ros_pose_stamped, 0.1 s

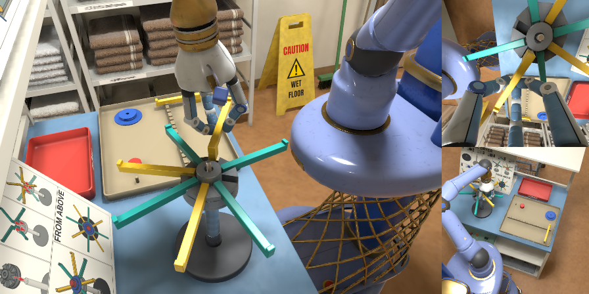R 445 102 239, -13 -1 -99, 84 -54 -11, 8, tips 0 -18 147, 9 5 144, -5 5 146. Base. Camera 574 536 585, -23 -72 -66, -95 32 -2
pose: {position: {x: 0.4451, y: 0.1022, z: 0.2393}, orientation: {x: -0.875, y: -0.479, z: 0.058, w: 0.029}}
gripper: {position: 0.0075}
thumb: {thumb_x: 0.0000, thumb_y: -0.0179, thumb_z: 0.1470}
index: {index_x: 0.0093, index_y: 0.0051, index_z: 0.1443}
middle: {middle_x: -0.0047, middle_y: 0.0049, middle_z: 0.1458}
base: {forward: 0.0000, left: 0.0000, turn_left: 0.000}

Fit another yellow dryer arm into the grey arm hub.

pose: {position: {x: 0.4452, y: 0.1036, z: 0.2261}, orientation: {x: -0.874, y: -0.481, z: 0.067, w: 0.025}}
gripper: {position: 0.0005}
thumb: {thumb_x: 0.0000, thumb_y: -0.0055, thumb_z: 0.1417}
index: {index_x: 0.0080, index_y: 0.0003, index_z: 0.1428}
middle: {middle_x: -0.0004, middle_y: -0.0066, middle_z: 0.1408}
